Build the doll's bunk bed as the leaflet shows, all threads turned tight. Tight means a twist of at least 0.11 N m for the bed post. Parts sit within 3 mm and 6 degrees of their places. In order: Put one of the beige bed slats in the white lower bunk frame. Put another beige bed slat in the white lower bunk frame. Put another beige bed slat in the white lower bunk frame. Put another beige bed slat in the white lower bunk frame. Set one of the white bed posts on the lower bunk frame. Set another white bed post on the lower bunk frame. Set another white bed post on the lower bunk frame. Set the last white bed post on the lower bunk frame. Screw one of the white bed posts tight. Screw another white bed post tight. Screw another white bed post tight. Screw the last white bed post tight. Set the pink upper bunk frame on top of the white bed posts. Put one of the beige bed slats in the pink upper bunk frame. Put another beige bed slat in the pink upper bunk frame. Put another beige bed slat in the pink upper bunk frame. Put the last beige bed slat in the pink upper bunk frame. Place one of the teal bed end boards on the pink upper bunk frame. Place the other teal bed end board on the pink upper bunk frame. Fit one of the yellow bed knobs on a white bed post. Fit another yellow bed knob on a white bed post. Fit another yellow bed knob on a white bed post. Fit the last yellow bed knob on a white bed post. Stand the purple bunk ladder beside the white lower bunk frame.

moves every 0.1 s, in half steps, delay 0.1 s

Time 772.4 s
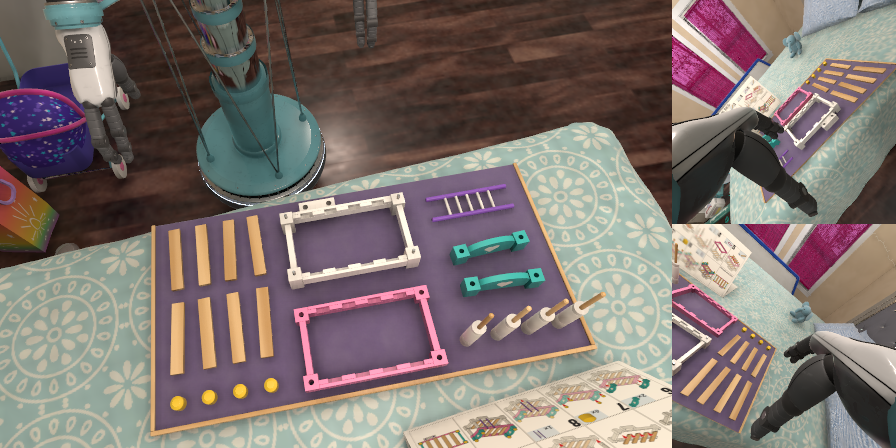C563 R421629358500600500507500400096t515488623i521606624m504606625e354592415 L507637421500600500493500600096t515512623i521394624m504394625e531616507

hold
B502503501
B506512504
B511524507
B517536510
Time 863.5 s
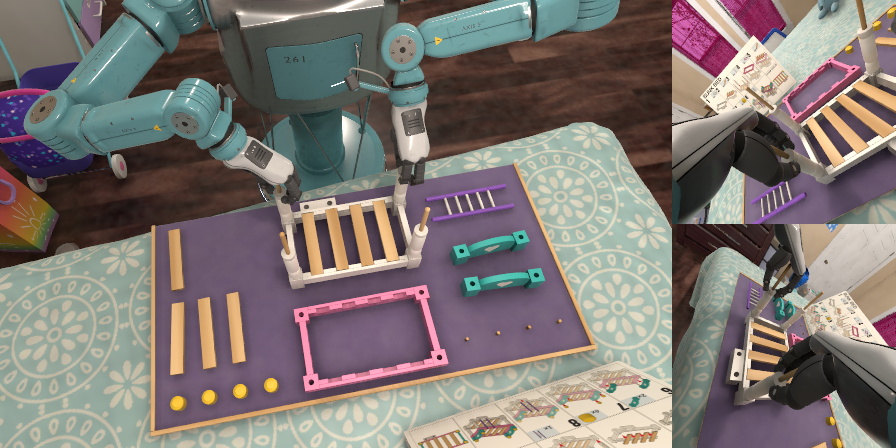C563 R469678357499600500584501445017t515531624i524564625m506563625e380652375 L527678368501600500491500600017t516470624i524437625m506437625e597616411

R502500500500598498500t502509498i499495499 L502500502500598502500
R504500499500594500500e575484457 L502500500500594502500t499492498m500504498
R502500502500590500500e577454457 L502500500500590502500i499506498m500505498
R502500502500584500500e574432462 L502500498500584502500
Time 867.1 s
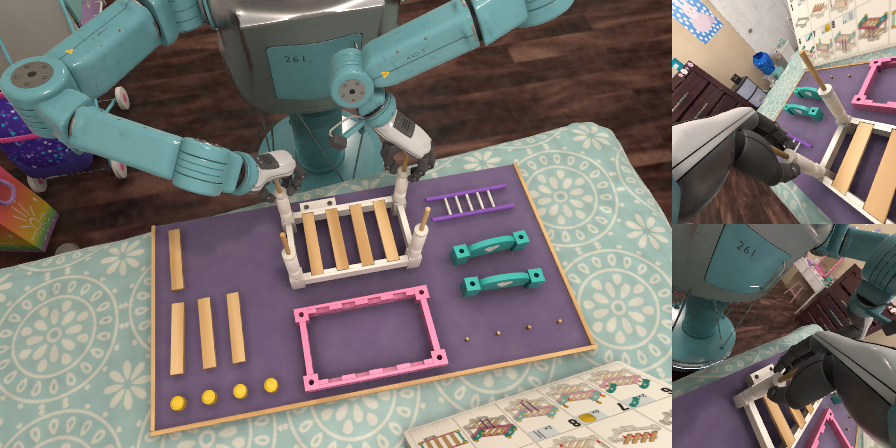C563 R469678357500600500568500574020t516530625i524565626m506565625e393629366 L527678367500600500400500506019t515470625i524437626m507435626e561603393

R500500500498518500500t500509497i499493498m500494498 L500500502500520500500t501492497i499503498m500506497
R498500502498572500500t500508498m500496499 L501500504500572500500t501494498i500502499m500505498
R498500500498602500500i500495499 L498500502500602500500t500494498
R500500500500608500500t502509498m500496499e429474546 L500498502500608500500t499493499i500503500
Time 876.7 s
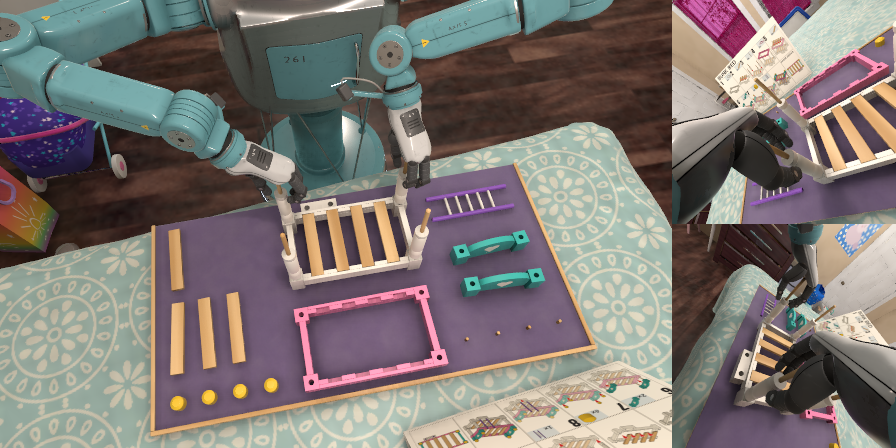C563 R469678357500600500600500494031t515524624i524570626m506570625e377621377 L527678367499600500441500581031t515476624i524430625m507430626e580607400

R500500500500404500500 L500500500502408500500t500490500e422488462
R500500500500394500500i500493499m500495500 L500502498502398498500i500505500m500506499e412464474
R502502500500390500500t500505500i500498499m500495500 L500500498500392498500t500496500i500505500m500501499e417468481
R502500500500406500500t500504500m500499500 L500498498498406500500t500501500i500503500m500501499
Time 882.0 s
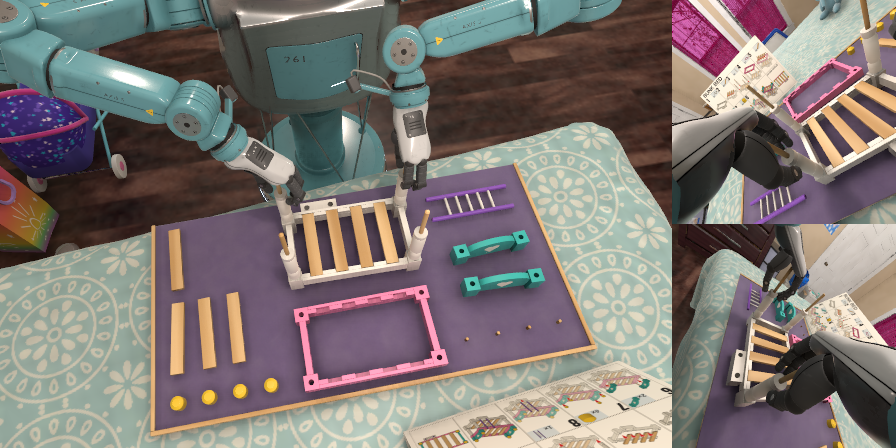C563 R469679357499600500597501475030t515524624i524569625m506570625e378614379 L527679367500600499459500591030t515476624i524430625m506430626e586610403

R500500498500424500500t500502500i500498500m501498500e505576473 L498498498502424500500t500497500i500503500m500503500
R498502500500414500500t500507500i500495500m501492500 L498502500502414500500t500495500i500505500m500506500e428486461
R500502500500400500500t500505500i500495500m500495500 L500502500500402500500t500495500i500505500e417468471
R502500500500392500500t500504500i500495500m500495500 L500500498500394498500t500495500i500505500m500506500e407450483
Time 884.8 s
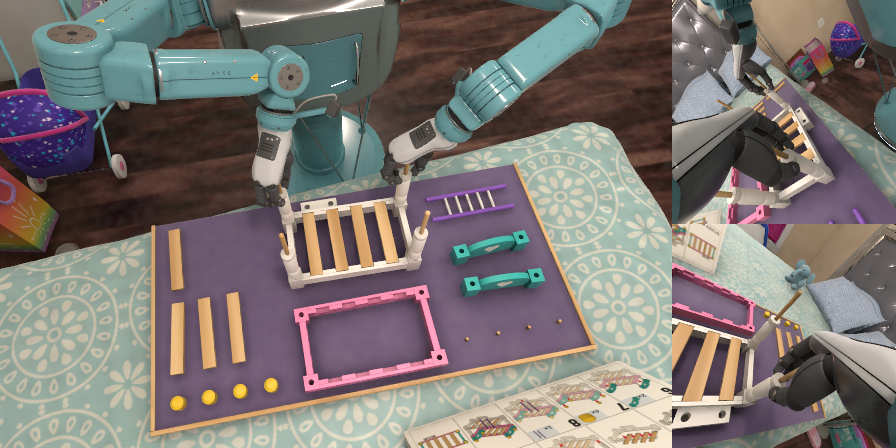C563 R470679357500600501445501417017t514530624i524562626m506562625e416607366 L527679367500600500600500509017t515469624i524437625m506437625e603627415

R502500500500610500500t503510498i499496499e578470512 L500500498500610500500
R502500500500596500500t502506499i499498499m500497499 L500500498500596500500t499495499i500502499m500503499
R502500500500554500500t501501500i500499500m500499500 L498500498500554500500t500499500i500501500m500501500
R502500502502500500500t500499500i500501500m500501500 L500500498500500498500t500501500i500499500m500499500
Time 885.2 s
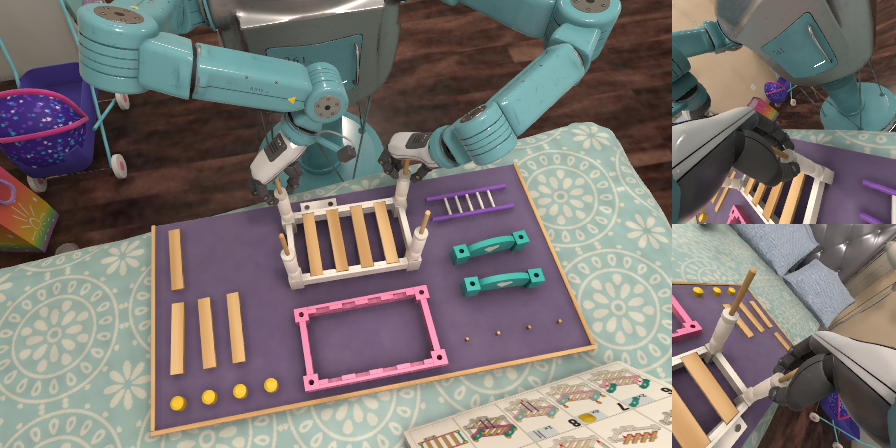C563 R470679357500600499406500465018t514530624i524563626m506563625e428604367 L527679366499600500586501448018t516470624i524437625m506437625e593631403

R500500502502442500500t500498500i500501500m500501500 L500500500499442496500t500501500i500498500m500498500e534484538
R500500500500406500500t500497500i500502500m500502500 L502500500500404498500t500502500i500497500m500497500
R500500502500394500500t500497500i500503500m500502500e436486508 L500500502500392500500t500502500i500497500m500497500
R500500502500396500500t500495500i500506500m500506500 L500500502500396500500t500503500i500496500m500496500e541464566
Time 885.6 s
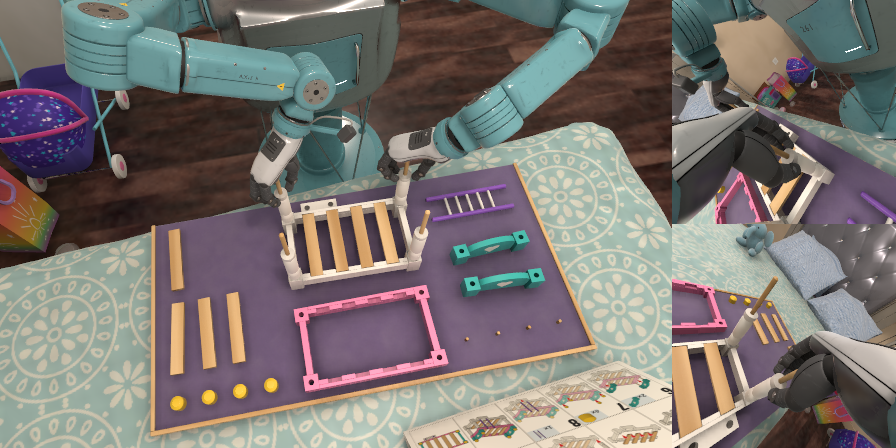C563 R470679357500600500440500420023t514527624i524565626m506565626e419602368 L528679366501600500600499503023t516472624i524434625m506434625e602628414

R498500500500408500500t501497500 L498500502498408502500
R496498501500418500500 L498498502498418502500t500503500i500497500e511454537
R498500500500424500500 L498500502500422502500m500499500
R498500500500424500500 L498498500500422500500m500499500
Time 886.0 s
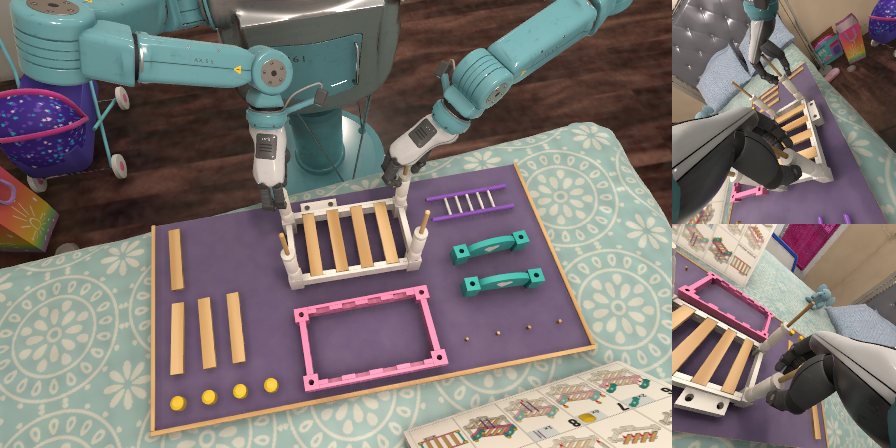C563 R469678357500600500500500400031t515524624i524570626m506570626e402603371 L527679367500600500578500562029t515475624i524431625m506431625e605618422

R498502500502424500500e417522522 L498500500500422500500e485468497
R498502500502420500500 L500500500500420500500
R498500498500412500500 L500500500500412500500
R498500498500408500500e437516532 L498498498498406500500e449474446
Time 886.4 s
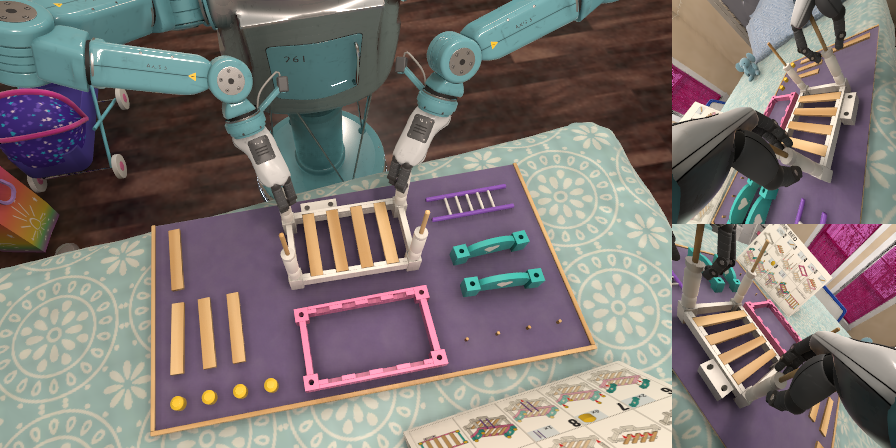C563 R469679357499600500557501418031t515524624i524570626m506570626e385609376 L527679367500600501530499596030t515476624i524430625m506430625e601613418

R498500498502416500500 L498498498498412500500
R500498498502424500500 L498498498500422500500
R500500498500428500500 L498502498500426500500e435478445
R499500496500428498500e488552488 L498502498500426500500
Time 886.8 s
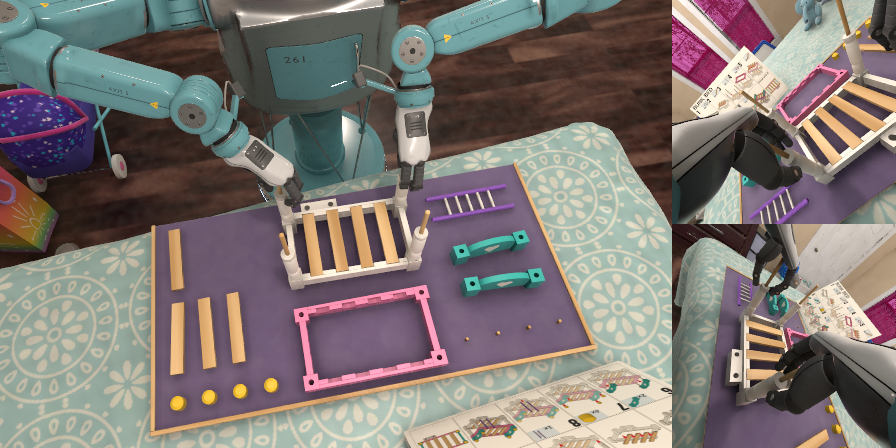C563 R469679357499600500593501464031t515524624i524570626m506570626e379611380 L527679367500600500470500595030t515476624i524430625m506430625e588608406

R502500498500426498500e494580477 L500500500500426500500
R500502498500422500500t500503501i500496500m500496500e509580470 L500500500502424500500t500498500i500502500m500503500
R500500498498412500500t500505501i500494500m500494500 L498500498500414500500t500492500i500508500m500505500
R500500500500400500500t500505500i500494500 L498502498502402500500t500491500i500510500m500505500e420484466
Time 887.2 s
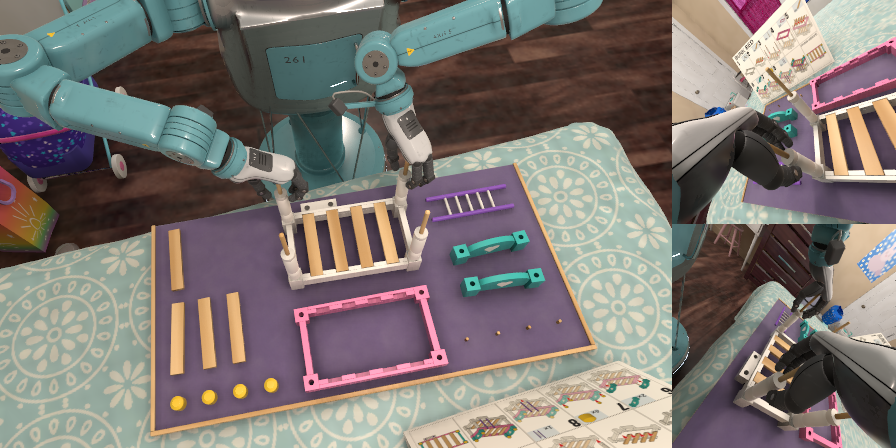C563 R469679357499600500598501521026t515526625i524567626m506567626e380626374 L527679367500600500422500563026t516474624i524433625m506432625e574607397

R500500500500392500500t500507500i500493500m500494500 L500500498502394500500t500496500i500505500m500505500e411462480
R500500500500392500500t500502499i500497499m500499499 L500498500500394498500i500499500m500505500e428474485
R502500500500428500500t501505499i499497499m500498499 L500500500500430498500t500498499i499502499m500501499
R502502498500476500500t501508497i499496498m500496498 L500502500500478500500t501493498i499504499m500502498
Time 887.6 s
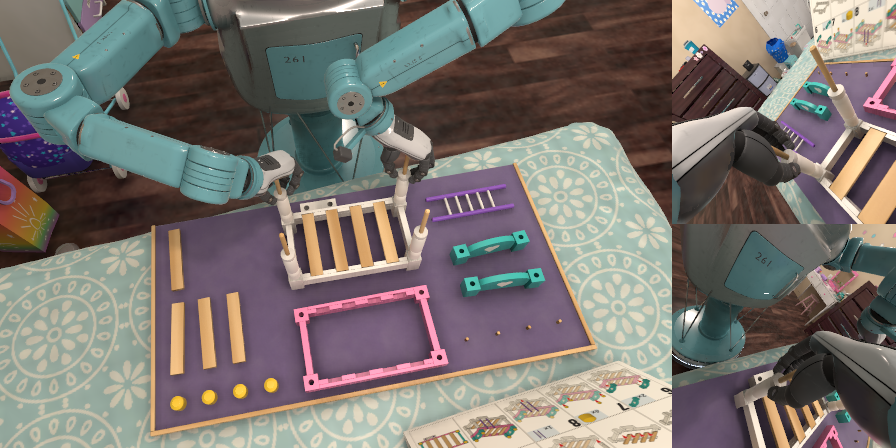C563 R469679357500600500562500579019t515530625i524563626m506564625e394629366 L527679366500600500400500499019t515471624i524436625m506436626e560602393

R498500500498536500500 L500500502500536500500t501490498i499506499m500503498
R498500500498584502500t500506498i499496499m500498499 L500500502500584500500t501493498i500504499m500503499
R498500502500606500500t500506498m500498499e425482543 L500500502500606500500
R500500500500608500500t501508498i499496499m500496499 L500500502500608500500t500492498i499504499m500503499
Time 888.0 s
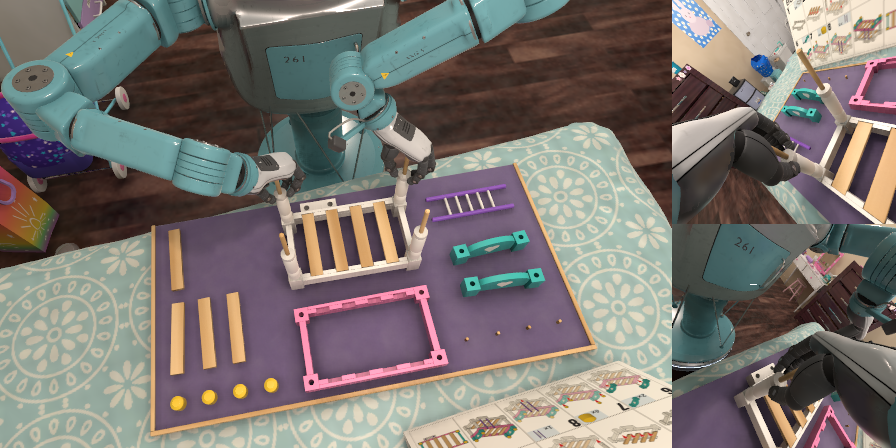C563 R469679357499600500591501541018t515531624i524563625m506564625e384628371 L527679367500600500411500546017t516469624i524438625m506436625e567601396

R500500500500598498500t501509498i499495499e449456542 L500500502500598500500t500490498i499505499
R500500502500588498500 L502500502500586500500
R500500502500580498500 L502500500500580500500m500504499
R500500502500576500500m500496498 L502500500500578502500i499506498
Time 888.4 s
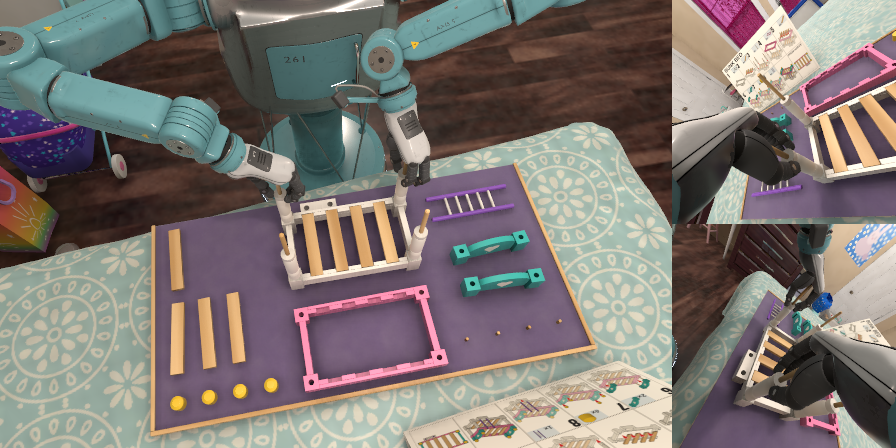C563 R469679357499600500597501476017t514531624i524563626m507563625e377619378 L527679367501600500458500591017t516469624i524438626m506436625e582602404

R500500502500576500500 L502500500500578502500
R500500502500580500500e519496490 L502500500500578500500e570522556
R502500500500586500500 L502500500500584500500
R502500500500590498500 L504500499500590500500
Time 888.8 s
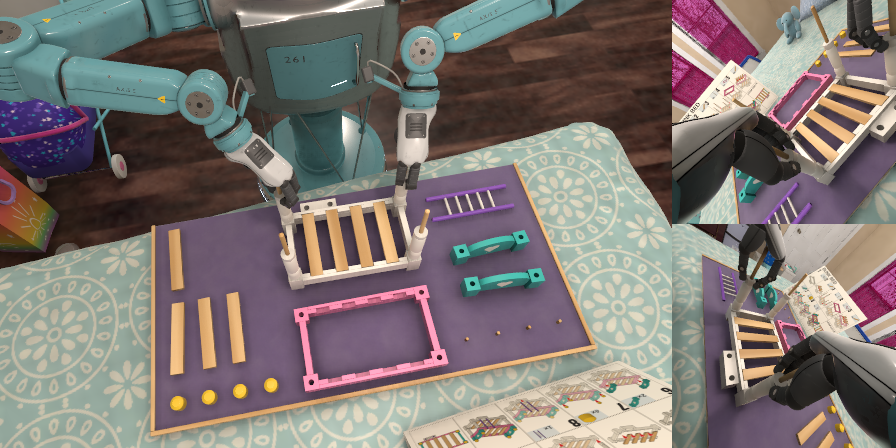C563 R469679357499600500568501426017t514531624i524563626m507564625e380617376 L527679367501600500515499599017t516469624i524438625m507437625e596607415

R502500500500588498500 L504502499500588502500e544520549
R502500500500580500500e577472467 L504502499500580502500
R502500500500574500500 L504500497500574502500
R502500500500574500500 L504500497500572500500t498491497e516544499
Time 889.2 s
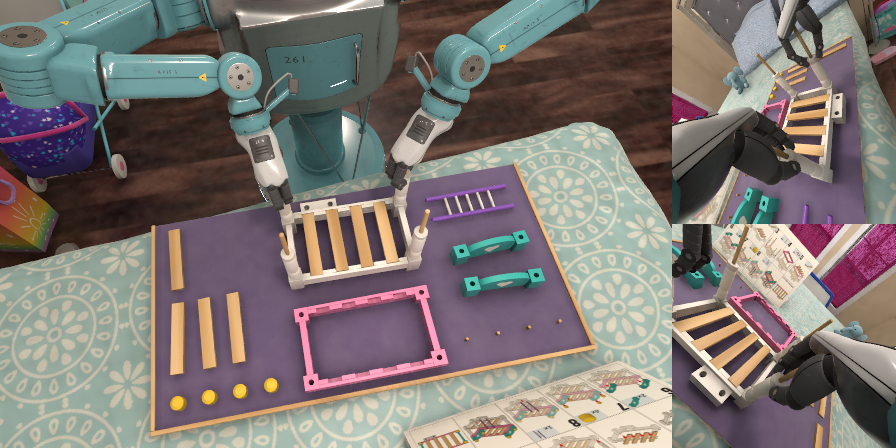C563 R469679357500600500514500401017t514531624i524563626m507564625e395612369 L527679367501600500569499573017t517469624i524438625m507436625e602611422

R502500500500576500500t503509497 L501500496500574500500e518572486
R502500500500578502500 L502500498500578502500e510584476
R502500498500584502500e584482490 L502500498500586502500
R502500498500596500500e589458506 L502500498500596502500
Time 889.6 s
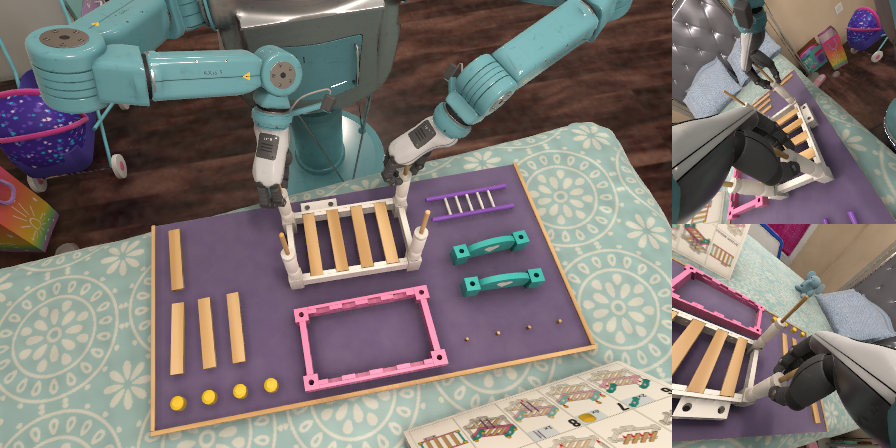C563 R470679357500600500457500410017t515531624i524563626m507563625e412610366 L528679367501600500597499523017t516469624i524438625m507436625e604625417

R500500500500604500500e594442521 L500502498500606502500
R500500498500610500500e581456521 L500502498500610500500
R500500498500586500500 L498500498502588500500
R500498498500542500500 L498500498502544500500
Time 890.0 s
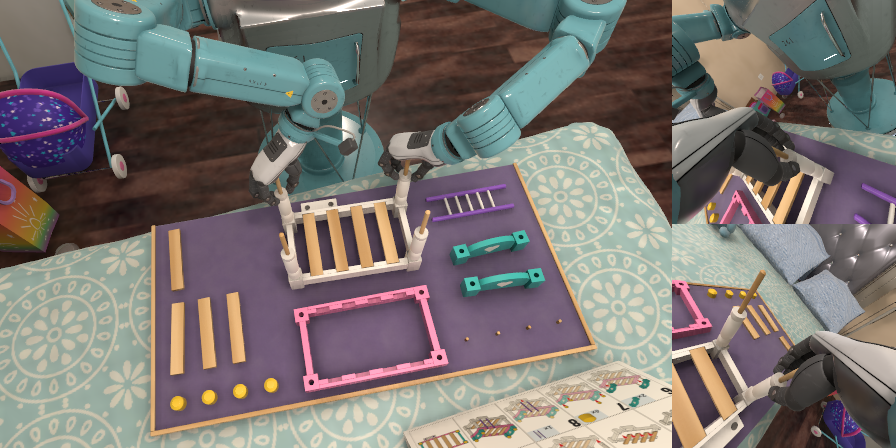C563 R470679357500600500408500462017t515531624i524563626m507563625e428602369 L528679366500600500588500452017t515469624i524438625m507436625e594629404

R500500502 L498500498
Rt502506499i500497499m499497499
Lt500493498i499503499m500502499
Lt500492498i499504499
Rt501503499i499498499m500499499 Lt500496499i500502499m500501499
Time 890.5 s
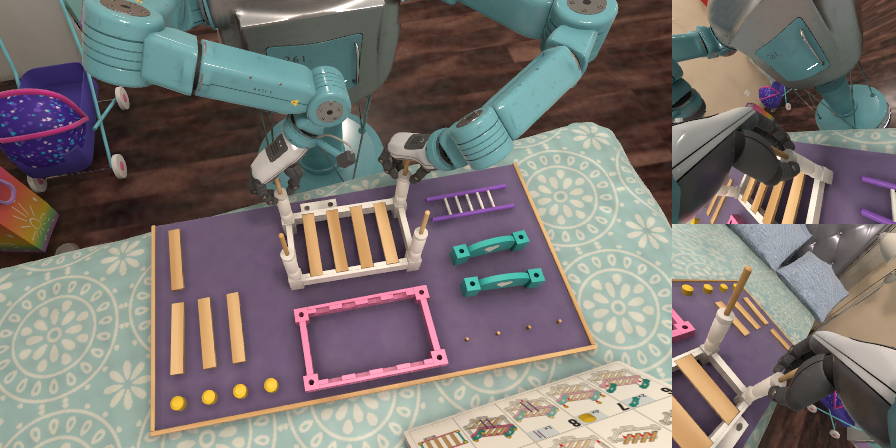C563 R470679357500600500406500466018t515531624i524563626m506563625e429602369 L527679366500600500585500448017t515469624i524438625m507436625e593630403

R500500498t500500499i499500500m501500500 L500500498t500499500i500501500m500501500
R500500498500476500500t500499500i500501500m501501500 L500500498500474500500t500501500i500499500m500499500
R500500500500432500500t500498500i500502500m500502500e473484507 L500500500500432500500t500502500i500498500m500498500
R500498500500402500500t500498500i500502500m500503500 L502500502500402500500t500502500i500498500m500497500
R500498500500394500500t500497500i500503500m500503500 L502500502500392500500t500503500i500498500m500497500
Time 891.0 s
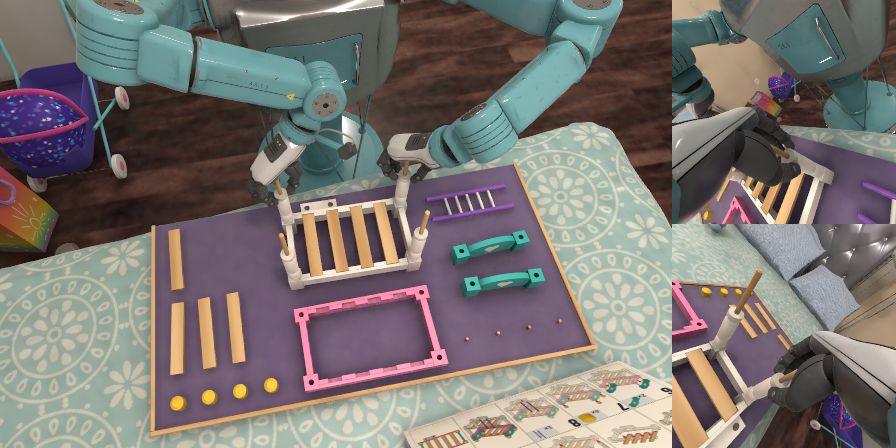C563 R470679357500600500422500437021t515529624i524565626m506565625e423600370 L527679366500600500597500478021t515471624i524436625m507435625e600629411

R498500502500398500500t500496500i500505500m500504500e424492508 L500498500498398500500t500504500i499494500m500496500e538464562
R498500502500410500500 L498498502498410500500i499494500
R498500500500420500500 L498498502500420502500i500496500e510456533
R500500500500424500500 L498502502500422502500t500501500i500499500
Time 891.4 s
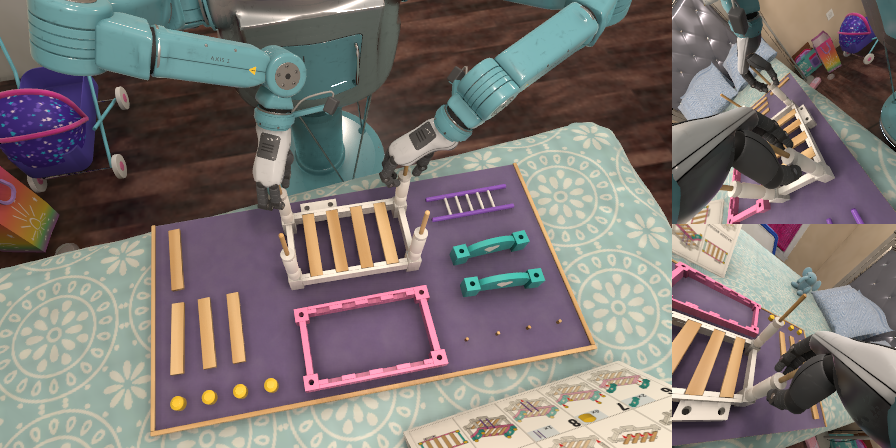C563 R470679357500600500482500402029t515525624i524570626m506569625e407600372 L528679366501600500588499547030t515475624i524430626m507430625e605621421

R498500500500424500500e416516518 L498500500500422500500t500501500e493462507
R498500500500424500500t500499501 L498498502500422500500
R498500498502420500500 L500500500500418500500
R498502498502414500500e422526529 L500500498498412502500e464476462
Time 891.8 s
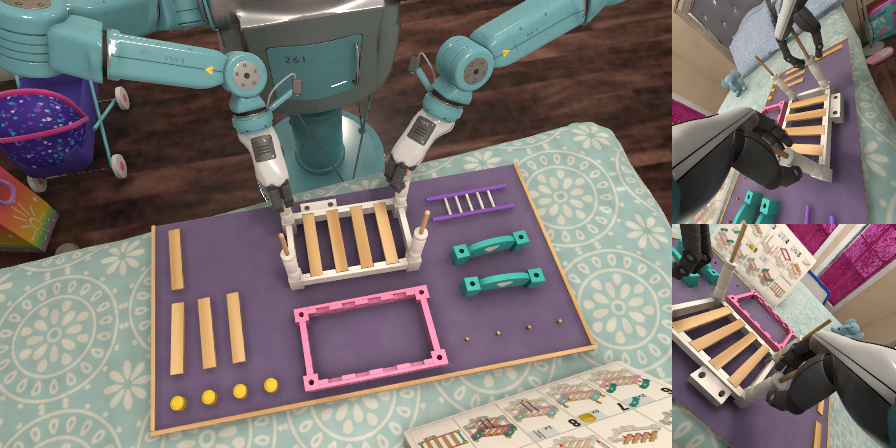C563 R469679357499600500538500408031t515524624i524570626m506570625e389605376 L527679367501600501549499587031t515476624i524430626m507430625e603615420

R498500498502412500500i500499500 L497498496498410502500
R498500500500420500500 L498498498498418500500
R500500498500426498500 L498500500500426500500
R499500496500430500500e479536498 L500500500502428500500e435478449
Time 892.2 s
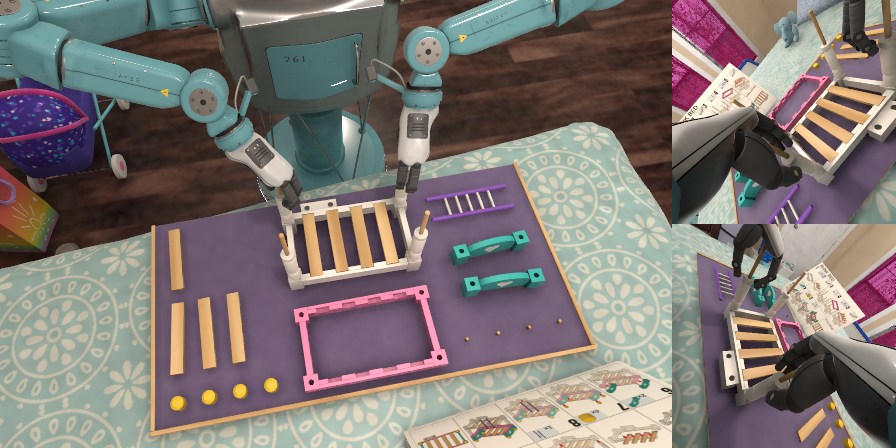C563 R469679357499600500585501447031t515524625i524570626m506570625e380608380 L527679367500600499489501599031t515476624i524430626m507430625e592610409

R499500496500430500500e483564485 L500502500502428500500
R500500498500426500500e492580477 L498500498500426498500
R500500498500422500500t500504500i500497500m500498501e507576472 L498500498500424500500t500497500i500503500m500503500
R500500498500412500500t500506500i500494500m500492501 L498500498500414500500t500495500i500506500m500508500
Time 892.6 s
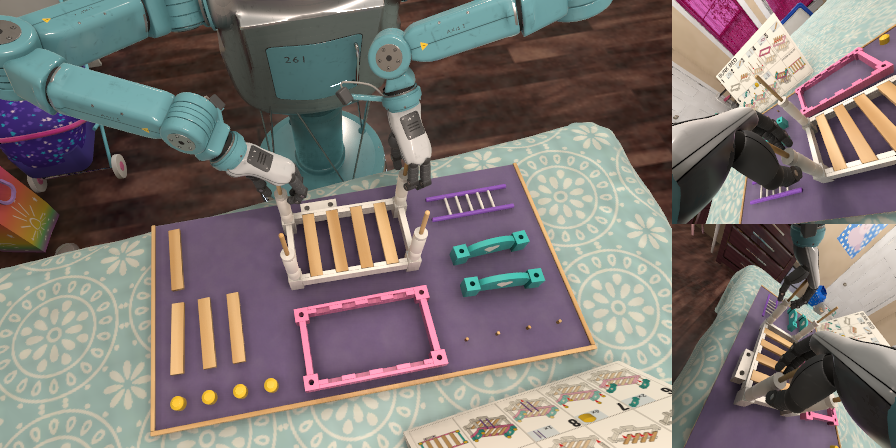C563 R469679356499600500600501497031t515524625i524569626m506570625e378623376 L527679366500600500440500580031t515476624i524430626m507430625e578607399

R500502500500400500500t500506500m500490500 L500502500502402500500m500505500e421480468
R502502500500392500500t500506500i500494500m500494500 L500502498502394500500t500496500i500506500m500505500e411460480
R500500500500392500500t500503499i500498499m500498499 L500498498500394498500t500496500i500506500m499500500
R500500500500428500500t500504499i499497499m500498499 L500498498500430498500t500500499i500501500m500501500
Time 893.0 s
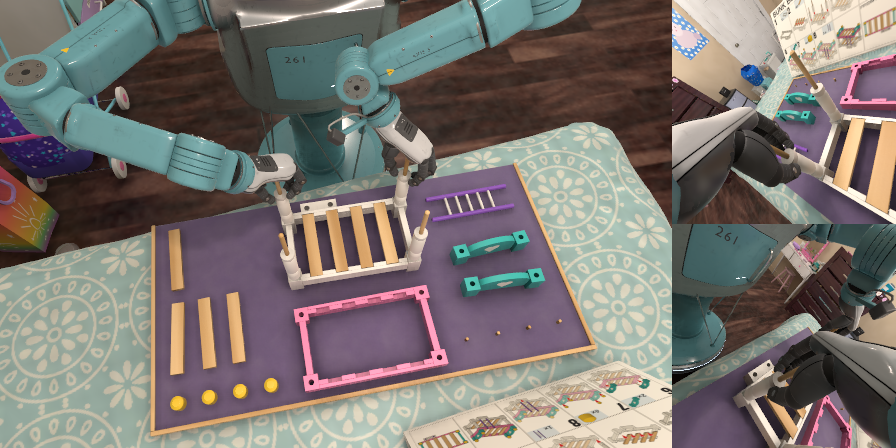C563 R469679356500600500576500565019t515530625i524564626m506562626e392629367 L527679366500600500402500519020t515471624i524436626m507436626e562603393

R500500500500476500500t501508498i499496499m500496498 L500500500500478500500t500496499i500501499m500503499
R498500502498536500500t501508498i499495499m500496498 L498500502500536500500t501492498i499502499m500505498e512488510
R498500500498584502500t500506498i499496499e435484533 L500500502500584500500
R498500500500606500500t501507498i499496499 L500500502500606500500t500492498i499504499
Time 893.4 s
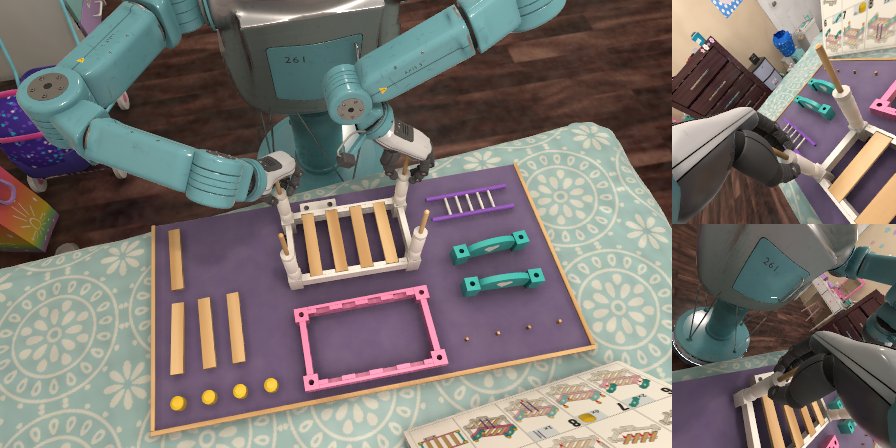C563 R469679356500600499575501566017t515531624i524564626m506562625e388629369 L527679366500600500402500517018t516470624i524438625m506437625e564602395

R498500502500608500500t502509497i499495498m500495498e430468548 L500500502500608500500t499492498
R500500502500598498500e451456542 L500500502500598500500e576506537
R500500502500586498500 L502500502500586500500t499491498i500505499m500505499
R500500502500580498500 L502500502500578500500t498491498
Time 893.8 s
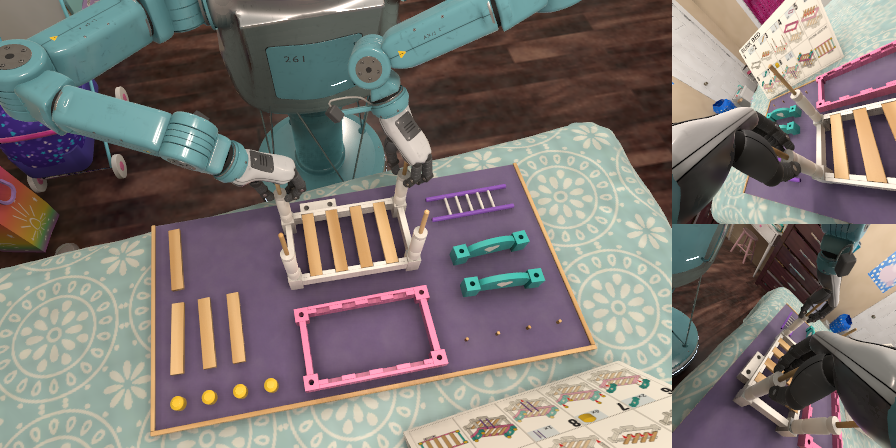C563 R469679356499600500600501498017t514531624i524563625m507562625e377621377 L527679366500600500440500580017t517470624i523438625m506437625e579602402

R501500504500578498500 L502500502500578500500
R501500504500578500500e504486501 L502500502500578502500e575522555
R502498502502578500500 L504500501500578502500
R502498500500584498500 L504500499500584500500e564526559
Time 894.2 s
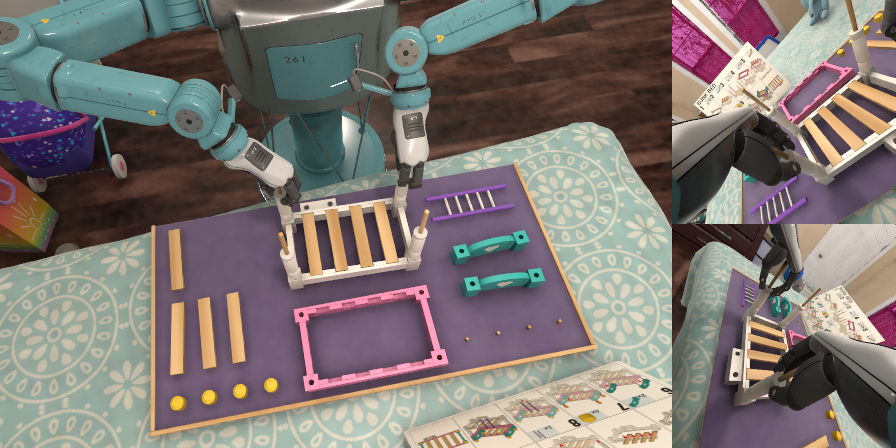C563 R469679357499600500583501444017t515531624i524563625m507562625e378617378 L527679367500600500492500600017t516470624i524439625m506437626e593607412

R502498500500590498500 L504502499500590500500
R504498499500588498500 L504502499500586502500
R504500499500580500500 L504502499500580502500
R504500499500576502500e582476468 L504500497500574502500
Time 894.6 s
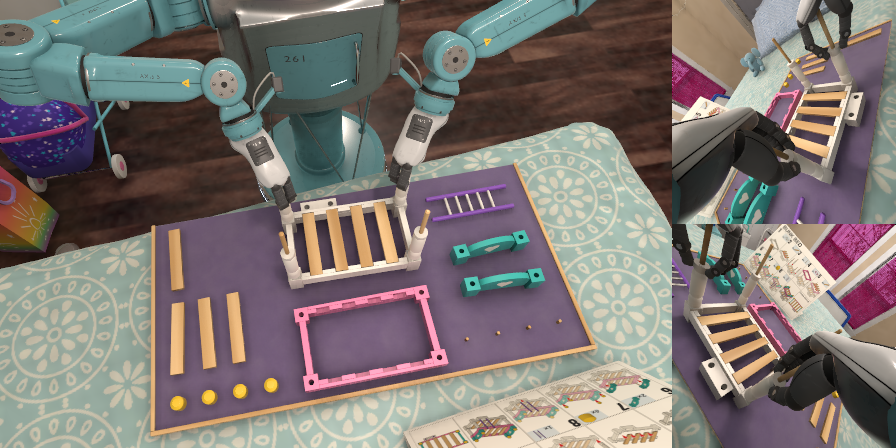C563 R469679357501600501534500406017t514530624i524563625m507561625e391614371 L527679367501600500553500585017t516470624i524439625m506437626e602611422

R502500500500574502500 L504500497500572502500e513536502
R502498500500576500500 L502500498500574500500e514566487
R502498500500578500500 L502500498500576500500e508578476
R502500500500586502500e588484490 L502502498502586502500
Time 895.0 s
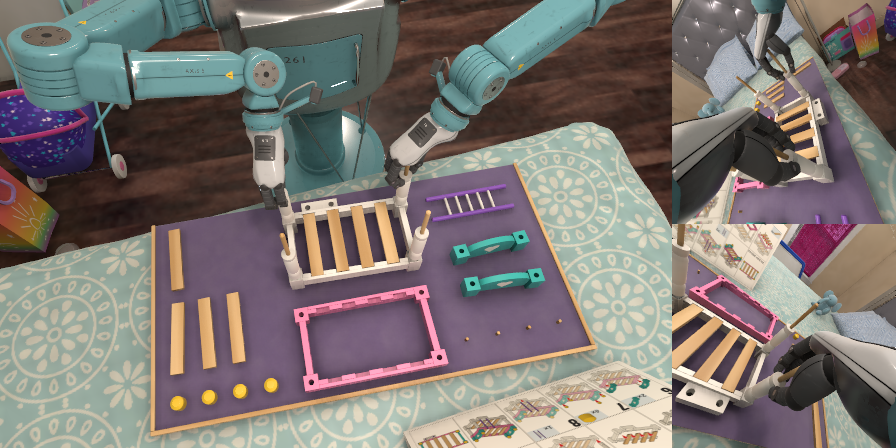C563 R469679357501600500479500402017t514530624i524563625m507561625e407610366 L527679367501600499589499545017t516470624i524439625m506437626e605623420

R502502500502596502500e594462505 L502502498502598502500
R502500500502606502500e592452515 L499502496500606500500
R502500500500610500500 L500502498500610500500
R502500500500588500500e549502501 L498500498502586500500
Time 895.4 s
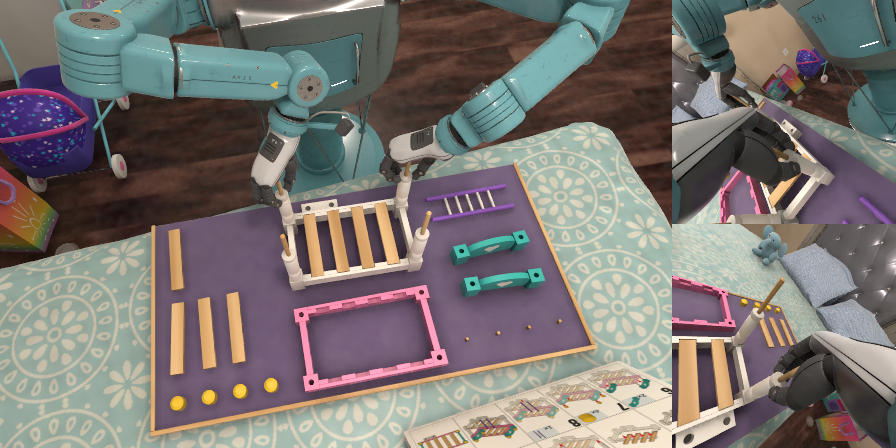C563 R470679357500600500420500440017t514530624i524563625m507561625e425604367 L528679366500600499597500475017t516470624i524439625m506437626e596629407

R500500500502544502500 L498500498502544500500
hold
R500498502500502500500t503508498i499496499m500497499
Rt502506499i499497500m500498500 Lt498492498i499503499
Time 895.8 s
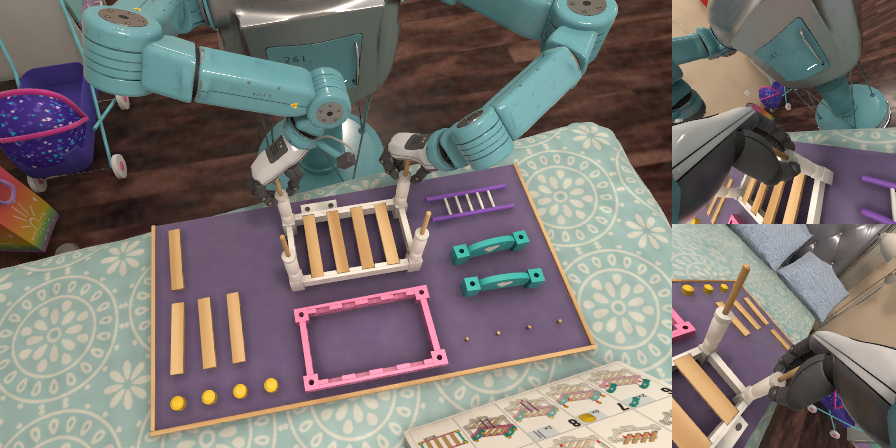C563 R470679357500600500406500466017t515531624i524563625m507561625e428605367 L528679366500600500585500447017t516470624i524439625m506437626e593630403

hold
R502500500t501503499i500498499m500499499 L500500498t499496499i499501499m500502499
R504500497t500500499i500499499m500499499 Lt501500500i501500500m500501500
R501500496500474500500t500499500i500500499m500500499 L502500498500476500500t500501500i500499500m500499500
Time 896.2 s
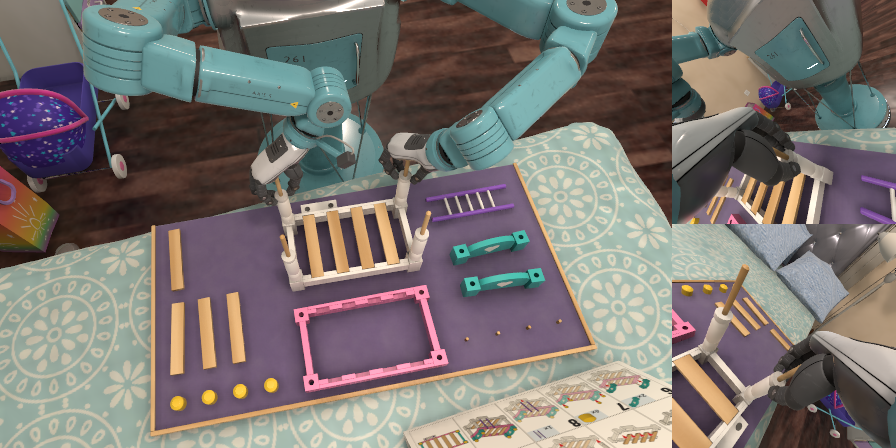C563 R470679357500600500406500466018t515530624i524564625m507562625e428605367 L528679366500600500585500448018t516470624i524439625m506437626e593630403

R501498496500432500500t500498500i500501500m500501500 L502500498500432500500t500501500i500498500m500498500
R500498500500400500500t500497500i500502500m500502500 L502500500500400500500t500502500i500498500m500497500
R500500502500390500500t500497500i500503500m500503500e428486509 L502500502498388500500t500503500i500498500m500497500e552474574
R500500502500396500500t500495500i500505500m500507500 L500500502498394500500t500506500i500492500m500494500e538460564
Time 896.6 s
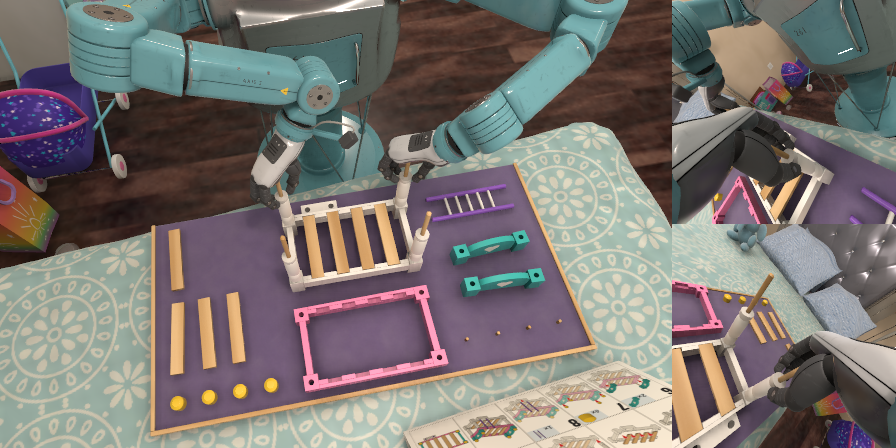C563 R470679356500600500436500423022t515528624i524566625m507565625e418602368 L528679366501600500600499498022t516472625i524436625m506434626e602628414

R498498502500410500500m500508499 L498498502498408502500i499491500
R498500500500418500500m500506500 L498498502500418502500t499503500i499494500e512464532
R498500498500422500500m500501500 L498500502500422502500i500499500
R498500500502424500500e416518520 L498500502500422502500i500501500e499484504
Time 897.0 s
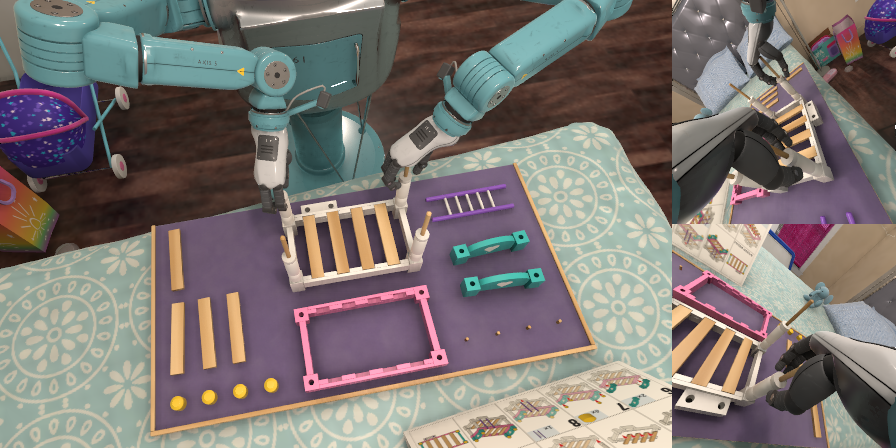C563 R470679356500600500498500400032t515524624i524570625m507572625e401604371 L528679366501600500580499560034t515477625i524428626m506429626e605620422

R498500500502424500500 L500500502500422500500e495514487
R498500498500414500500 L500500498500414500500e485530464
R498502498500404500500e423520535 L498500498498402500500
R498502498500406500500 L498498498498404500500
